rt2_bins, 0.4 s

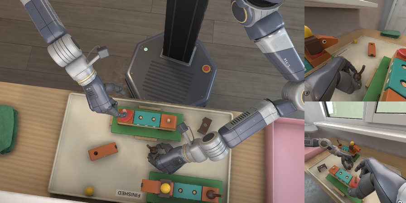R 434 -63 190, -25 52 -82, 91 42 0, 35, tips 15 12 124, 15 81 125, 6 44 74, -10 40 66, -22 39 59. L 522 73 34, -23 -53 -82, -92 39 0, 14, tips 15 -25 125, 15 -66 126, 7 -43 74, -10 -40 66, -21 -39 60. Base. Camera 645 103 1053, -27 -9 -96, -33 94 0

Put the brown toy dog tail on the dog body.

0 128 128 128 128 128 128 160 128 128 128 128 128 128 128 128 128 128 128 128 128 128 128 128 127 132 128 128 127 255 128 121 126 129 136 125 128 128 126 128 128 126 128 128 126 128 128 128
